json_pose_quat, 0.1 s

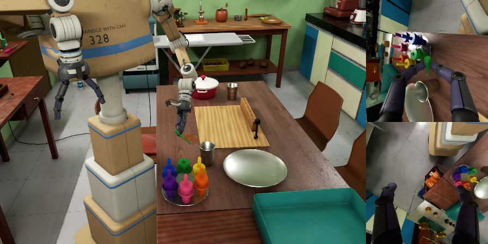R 309 -268 463, 0 0 -100, 0 100 0, 126, tips 0 -74 146, 0 74 147. L 236 197 153, 44 -60 -66, -72 20 -66, 9, tips 0 15 146, 0 -11 146. Base. Camera 1178 -628 882, -65 59 -48, 68 74 -2
{"right": {"position": [0.309, -0.268, 0.463], "rotation": [0.001, 0.000, -1.000, 0.000], "gripper": 0.126, "thumb": [0.000, -0.074, 0.146], "index": [0.000, 0.074, 0.147]}, "left": {"position": [0.236, 0.197, 0.153], "rotation": [0.031, -0.482, 0.774, -0.409], "gripper": 0.009, "thumb": [0.000, 0.015, 0.146], "index": [0.000, -0.011, 0.146]}, "base": [0.000, 0.000, 0.000]}

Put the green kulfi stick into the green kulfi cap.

{"left": {"position": [0.256, 0.181, 0.165], "rotation": [-0.002, -0.556, 0.711, -0.431], "gripper": 0.000, "thumb": [0.000, 0.010, 0.144], "index": [0.000, -0.004, 0.144]}}
